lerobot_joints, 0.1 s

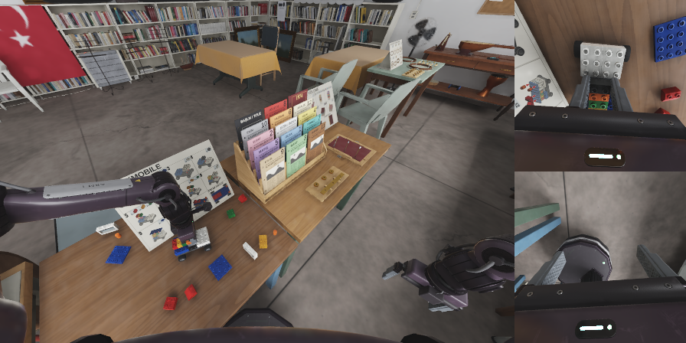R joints 62 109 -95 123 -58 -9 -39, 236 -451 104, -1 0 -100, -63 -77 0, 110. L joints 87 53 -116 106 -63 -9 -106, 415 244 72, 0 0 -100, -92 -38 0, 30. Torso joints 763. Base. Head 0 46. Camera 135 -1 716, 70 0 -72, 0 -100 0
{"right_j1.pos": 61.9, "right_j2.pos": 108.8, "right_j3.pos": -95.1, "right_j4.pos": 123.4, "right_j5.pos": -58.4, "right_j6.pos": -9.0, "right_j7.pos": -39.1, "right_grip.pos": 100, "left_j1.pos": 87.2, "left_j2.pos": 52.7, "left_j3.pos": -115.9, "left_j4.pos": 106.5, "left_j5.pos": -63.5, "left_j6.pos": -9.5, "left_j7.pos": -105.5, "left_grip.pos": 28, "t1.pos": 763.2, "forward.pos": 0.0, "left.pos": 0.0, "turn_left.pos": 0.0, "pan.pos": 0.0, "tilt.pos": 45.7}

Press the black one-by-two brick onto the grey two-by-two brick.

{"right_j1.pos": 62.0, "right_j2.pos": 108.7, "right_j3.pos": -95.0, "right_j4.pos": 123.4, "right_j5.pos": -58.5, "right_j6.pos": -9.0, "right_j7.pos": -39.0, "right_grip.pos": 100, "left_j1.pos": 86.8, "left_j2.pos": 52.6, "left_j3.pos": -116.0, "left_j4.pos": 106.0, "left_j5.pos": -63.0, "left_j6.pos": -9.6, "left_j7.pos": -105.8, "left_grip.pos": 0, "t1.pos": 763.1, "forward.pos": -0.1, "left.pos": -0.1, "turn_left.pos": 0.0, "pan.pos": 0.1, "tilt.pos": 45.9}
